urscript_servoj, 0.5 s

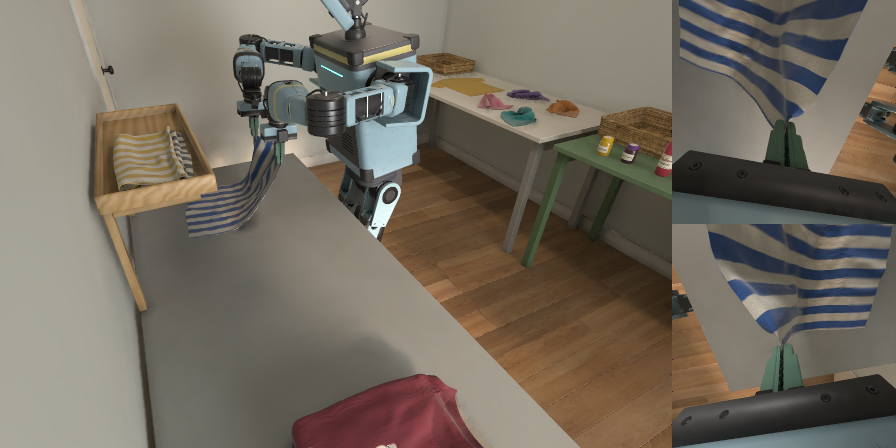R joints 107 49 -102 129 88 -82 -15, 347 -193 1037, 6 0 -100, 100 6 6, 2. L joints 104 30 -97 122 88 -84 2, 343 88 1039, 6 0 -100, -100 0 -6, 2. Torso joints 514. Base. Camera 715 1285 1611, -36 -75 -56, -90 44 0
servoj([1.8668, 0.8629, -1.7784, 2.2428, 1.5304, -1.4244, -0.2566]) # right
rq_move(249) # right
servoj([1.8125, 0.5307, -1.6991, 2.1322, 1.5414, -1.4577, 0.0331]) # left
rq_move(250) # left
set_torso([0.514])
set_base([0.000, 0.000, 0.0000])

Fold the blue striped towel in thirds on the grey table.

servoj([2.0346, 0.7907, -1.6629, 2.2549, 1.7366, -1.5217, -0.1423]) # right
rq_move(253) # right
servoj([1.9786, 0.6772, -1.5915, 2.2198, 1.7314, -1.5613, -0.0271]) # left
rq_move(253) # left
set_base([0.000, 0.000, -0.0001])
